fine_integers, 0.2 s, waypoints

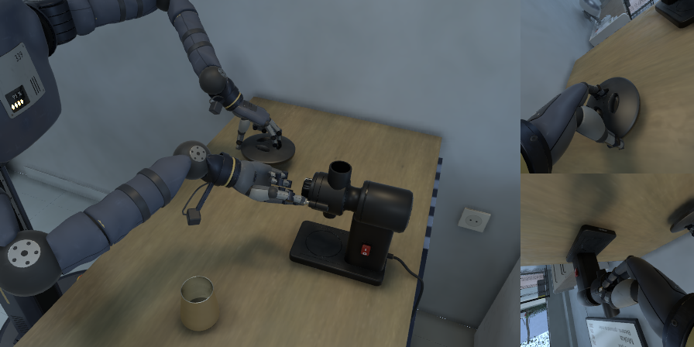R 710 -71 168, 98 -19 0, 13 67 -73, 0, tips 14 36 124, 16 57 125, 6 45 63, -10 42 56, -22 42 51. L 570 278 48, 8 1 -100, -99 -9 -8, 88, tips 15 8 124, 23 -95 125, 6 -96 126, -10 -42 56, -22 -42 51. Base. Camera 730 -697 717, -12 78 -61, 99 17 1
70984,-7141,16769,-5068,15441,-7921,22,1393,3567,12415,1595,5680,12528,618,4499,6273,-1025,4224,5637,-2193,4186,5076,56955,27763,4807,-22791,20732,-881,8837,1515,794,12421,2341,-9452,12549,602,-9634,12582,-1016,-4243,5609,-2177,-4184,5117,0,0,0

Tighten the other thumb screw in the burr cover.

71005,-7077,16644,-5155,15453,-7984,0,1495,3864,12267,1645,5378,12428,618,4456,6361,-1061,4255,5614,-2163,4202,5050,56984,27751,4810,-22787,20731,-877,7345,1515,-1306,12721,2415,-8159,12649,502,-8852,12586,-1064,-4197,5650,-2123,-4141,5156,5,-1,-3
